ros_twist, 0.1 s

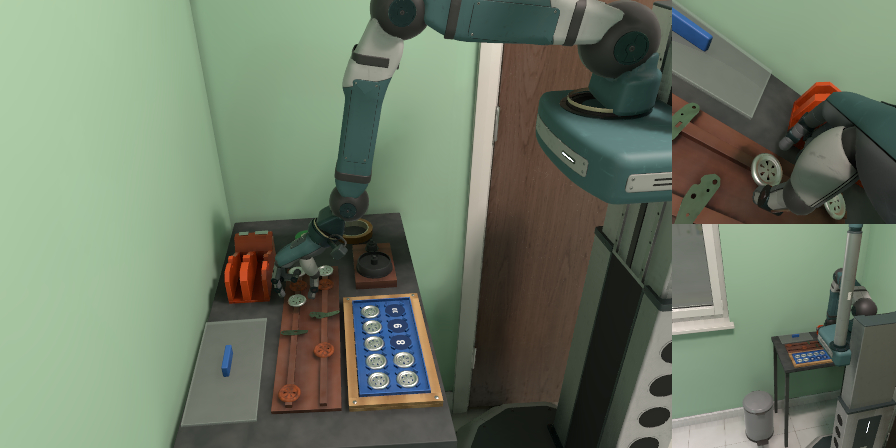R 611 -40 858, 3 5 -100, 98 -17 2, 30, tips 15 16 124, 15 78 126, 7 44 74. Base. Camera 510 860 1550, 1 -86 -51, -100 3 -6

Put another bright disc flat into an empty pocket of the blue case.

twist: {linear: {x: 0.001, y: 0.000, z: -0.056}, angular: {x: 0.00, y: 0.00, z: 0.00}}
gripper: {position: 0.023}
thumb: {thumb_x: 0.000, thumb_y: 0.024, thumb_z: 0.000}
index: {index_x: 0.000, index_y: -0.029, index_z: 0.000}
middle: {middle_x: 0.000, middle_y: 0.000, middle_z: 0.000}
cmd_vel: {linear: {x: 0.000, y: 0.000}, angular: {z: 0.00}}
